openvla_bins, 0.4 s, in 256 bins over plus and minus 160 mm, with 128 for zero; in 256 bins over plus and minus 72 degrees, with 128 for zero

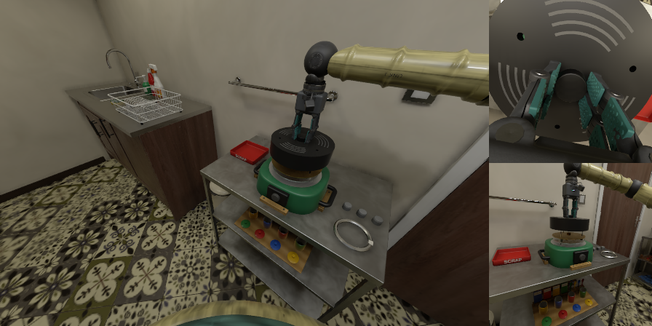R 214 -103 595, 0 80 60, -78 -37 51, 37. Camera 529, 0 -80 -60

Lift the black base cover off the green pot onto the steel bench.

145 128 127 128 128 128 63
